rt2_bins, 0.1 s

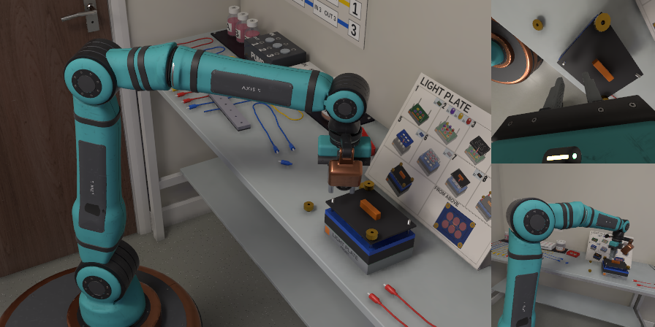R 554 -350 153, 0 0 -100, 89 -45 0, 35. Base. Camera -118 -1504 1110, 30 77 -56, 93 -37 -2

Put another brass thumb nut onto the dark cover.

0 127 140 125 127 128 167 173 128 128 128
